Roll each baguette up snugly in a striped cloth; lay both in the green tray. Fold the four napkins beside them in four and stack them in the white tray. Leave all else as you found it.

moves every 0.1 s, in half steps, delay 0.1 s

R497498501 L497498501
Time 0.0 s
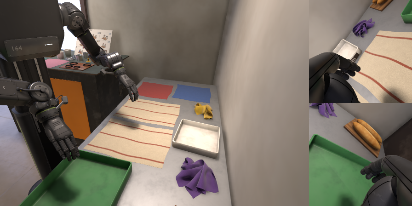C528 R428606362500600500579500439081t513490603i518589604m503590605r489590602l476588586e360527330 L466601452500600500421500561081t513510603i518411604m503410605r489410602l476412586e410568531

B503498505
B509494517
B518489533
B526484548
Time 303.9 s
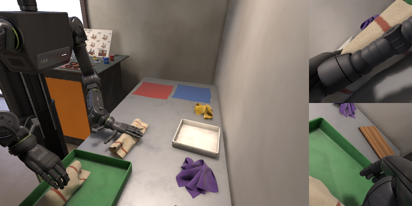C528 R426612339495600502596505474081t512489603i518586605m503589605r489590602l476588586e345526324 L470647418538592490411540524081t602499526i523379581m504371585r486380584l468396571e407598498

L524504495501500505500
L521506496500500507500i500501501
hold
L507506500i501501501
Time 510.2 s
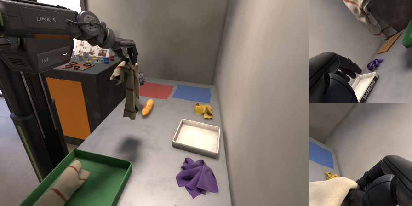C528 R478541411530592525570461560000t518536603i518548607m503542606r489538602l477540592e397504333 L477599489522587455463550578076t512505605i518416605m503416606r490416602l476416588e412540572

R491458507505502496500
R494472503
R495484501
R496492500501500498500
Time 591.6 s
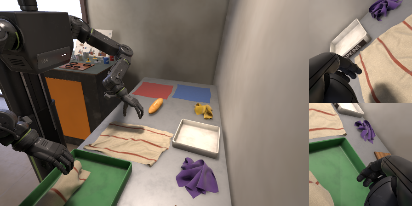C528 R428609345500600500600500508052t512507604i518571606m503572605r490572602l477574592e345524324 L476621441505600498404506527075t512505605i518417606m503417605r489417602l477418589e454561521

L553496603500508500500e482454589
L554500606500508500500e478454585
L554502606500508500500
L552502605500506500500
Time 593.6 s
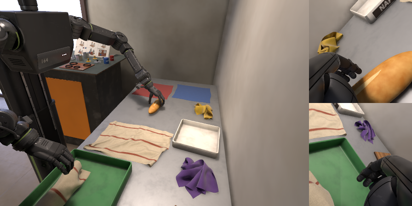C528 R428609345500600500600500508052t512507604i518571606m503572605r490572602l477574592e345524324 L506636499505600498409505541076t512505605i518417606m503416605r489416602l476417588e441547553

L498520499
L500512500
hold
hold
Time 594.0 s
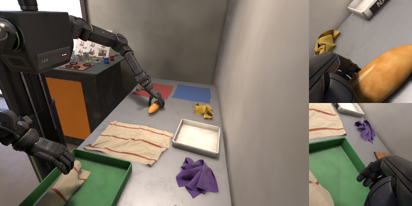C528 R428609345500600500600500508052t512507604i518571606m503572605r490572602l477574592e345524324 L506640499505600498409505540076t512505605i518417606m503416605r489416602l476417588e441550551

hold
Lt500498500i500502500m500502500r500503500l500503501
Lt500496500i500504500m500505500r500506500l500504502
Lt500496500l500505502
Lt500496500i500503500m500505500r500506500l500505502
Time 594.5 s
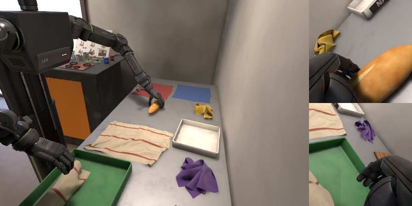C528 R428609345500600500600500508052t512507604i518571606m503572605r490572602l477574592e345524324 L506640499505600498409505540069t513502605i517420606m503420605r490421602l477421590e441550551

Lt500496500i500503500m500505500r500506500
Lt500496500i500503500m500505500r500505500l500506501
Lt500496500i500503500m500505500r500505500
Lt500497500i500503500m500505500r500505500l500503500
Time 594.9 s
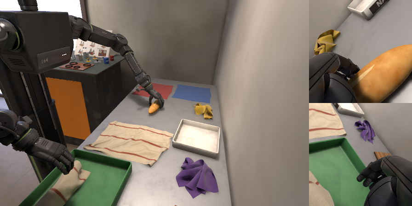C528 R428609345500600500600500508052t512507604i518571606m503572605r490572602l477574592e345524324 L506640499505600498409505540060t513497605i517424606m504426605r490427602l477428592e441550551

Lt500496500i500503500m500505500r500505500l500503499
Li500503500m500505500r500505500l500503500
Lt500501500i500503500m500501500r500500501l500504500
Li500504500r500499500l500505500
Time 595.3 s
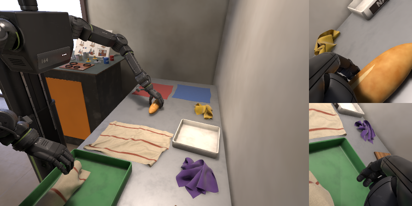C528 R428609345500600500600500508052t512507604i518571606m503572605r490572602l477574592e345524324 L506640499505600498409505540054t513495605i517427606m503431606r489432602l477432592e441550551

Lm500499500
Li500504500l500498500
Lt499501500i500504500
Lt499500500i500499500m500501500l500499500
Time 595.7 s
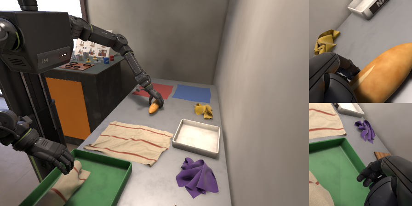C528 R428609345500600500600500508052t512507604i518571606m503572605r490572602l477574592e345524324 L506640499505600498409505540054t513497605i517431606m503430606r489431602l477434592e441550551

Lt500491500i500503499m500503499r500501500l500499500
Lt501482499i500507499m500505499r500502500
Lt501478498i500511499m500506499r500503500l501500500
Lr500503500
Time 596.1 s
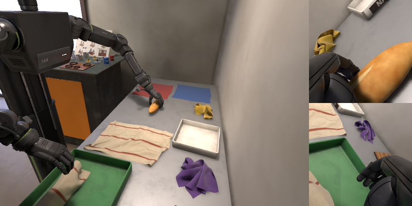C528 R428609345500600500600500508052t512507604i518571606m503572605r490572602l477574592e345524324 L506640499505600498409505540050t513493605i517431605m503431605r489432602l477432592e441550551

Lt501479497i500515498m500509498r500503500
L497498501r500503500
Lm500509499
Lm500508499r500503500
hold
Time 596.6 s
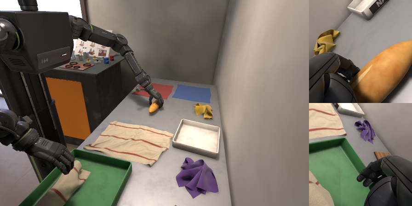C528 R428609345500600500600500508052t512507604i518571606m503572605r490572602l477574592e345524324 L506640499505600498409505540047t513492605i518433605m503433605r489433602l477433592e441550551

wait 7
Lt499479497r501503499
hold
hold
hold
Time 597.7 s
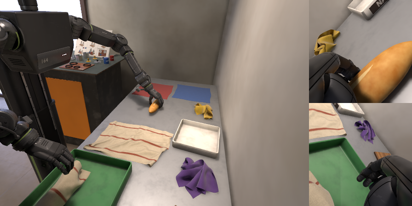C528 R428609345500600500600500508052t512507604i518571606m503572605r490572602l477574592e345524324 L506640499505600498409505540047t512492604i518433605m503433605r490434602l477433592e441550551

L497496501
L498490499
L497484498
L494478494
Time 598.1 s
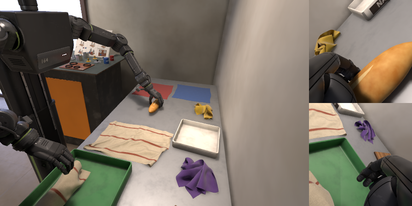C528 R428609345500600500600500508052t512507604i518571606m503572605r490572602l477574592e345524324 L506639499505600498409505540047t512492604i518433605m503433605r490434602l477433592e441550551

L492474493
L492468493
L494468494
L494470494t501479497r500502500
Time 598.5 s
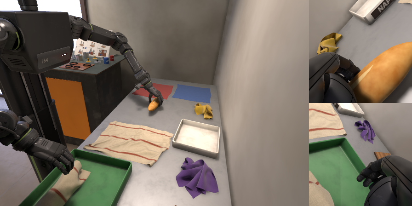C528 R428609345500600500600500508052t512507604i518571606m503572605r490572602l477574592e345524324 L505635498505600499409505540047t512492604i518433605m503433605r490434602l477433592e441548553

L496478495
L495484497
L497490498
hold
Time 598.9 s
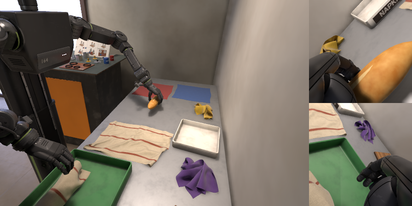C528 R428609345500600500600500508052t512507604i518571606m503572605r490572602l477574592e345524324 L504631497505600498409505540047t512492604i518433605m503433605r490433602l477433592e441546554

hold
hold
L494498494
L490498485
L482498471498498499500e507504492
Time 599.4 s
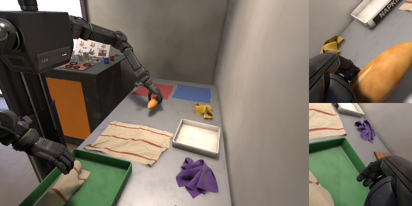C528 R428609345500600500600500508052t512507604i518571606m503572605r490572602l477574592e345524324 L504631496505600498409505540047t512492604i518433605m503433605r490433602l477433592e441546554

L476498458
L467496441500496500500
L461498433
L457498423500496500500
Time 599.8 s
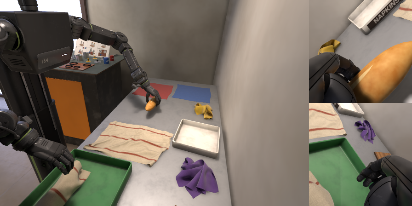C528 R428609345500600500600500508052t512507604i518571606m503572605r490572602l477574592e345524324 L500631489505600498408505539047t512492604i518433605m503433605r490433602l477433592e441547553

L455498422t502479497
L454498420499496502500
L455498422
L455498422500496500500e518528457
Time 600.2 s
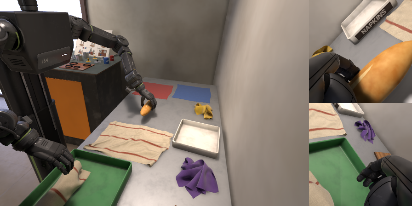C528 R428609345500600500600500508052t512507604i518571606m503572605r490572602l477574592e345524324 L493631476505600498407505537047t513492604i518433605m503433605r490434602l477433592e443552548

L453498421500496500500e519530453
L454498420498496499500e519530448
L454498420498496499500
L455496422500496500500
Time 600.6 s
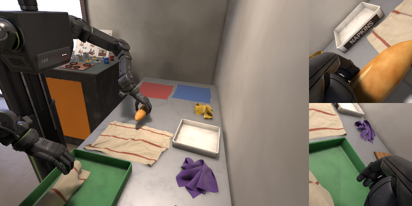C528 R428609345500600500600500508052t512507604i518571606m503572605r490572602l477574592e345524324 L486631462505600498406505535047t513492604i518433605m503433605r490434602l477433592e446557541

L455496422500496500500
L455496422500496500500
L455498422e512532433
L455498422500496500500e509530429
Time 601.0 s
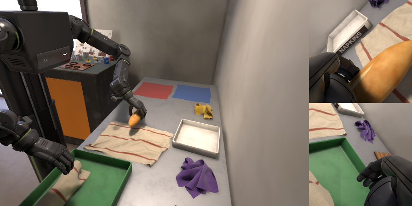C528 R428609345500600500600500508052t512507604i518571606m503572605r490572602l477574592e345524324 L479630449505600498406505532047t513492604i518433605m503433605r490434602l477433592e448563531

L456498421e509530426
L457498423500496500500e503530425
L459500427e499528427
L462504434498496499500e496526432
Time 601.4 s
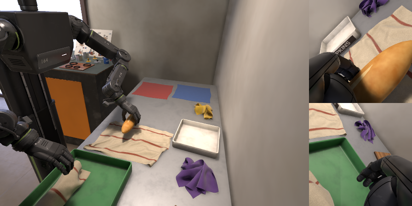C528 R428609345500600500600500508052t512507604i518571606m503572605r490572602l477574592e345524324 L472631436505600499405505530047t513492604i518433605m503433605r490434602l477433592e450568519

L469510442
L476516451
L482520459500500500500
L487520467t500479497i499513498m501507498r499503499
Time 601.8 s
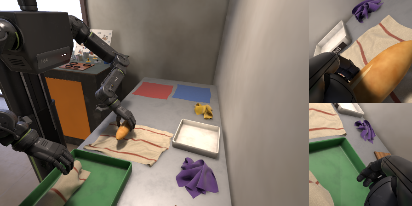C528 R428609344500600500600500508052t512507604i518571606m503572605r490572602l477574592e345524324 L467633426505600498404505529047t513492604i518433605m503433605r490434602l477433592e449572509

L490518473
L492514482
L494510490
L496504495
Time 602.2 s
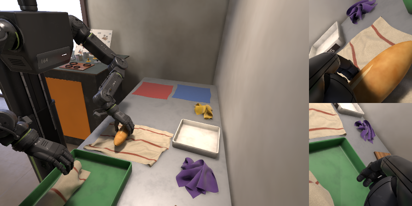C528 R428609344500600500600500508052t512507604i518571606m503572605r490572602l477574592e345524324 L465636421505600499404505529047t513492604i517433605m504433605r489434602l477433592e447575503

hold
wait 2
L502500501
L507500500t499479497m500507499r501502500
L515500497500502500500
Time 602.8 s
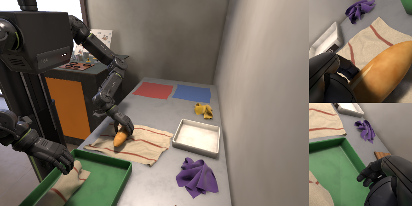C528 R428609345500600500600500508052t512507604i518571606m503572605r490572602l477574592e345524324 L465636420505600499404505529047t513492604i517433605m504433605r489434602l477433592e447575502

L523500497
L524504495
L522506494500502500500
L515508497
